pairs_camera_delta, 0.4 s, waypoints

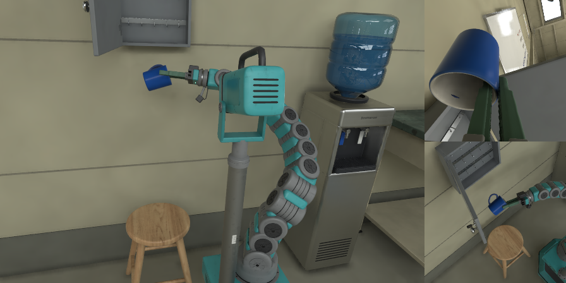R -189 -260 1179, -99 -12 -1, 2 -4 -100, 7. Camera 1361, 5 -92 -39

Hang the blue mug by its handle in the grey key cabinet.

position x=+2 y=-156 z=+10 rotation rx=+2.5 ry=-12.8 rz=+14.7 grip=-7
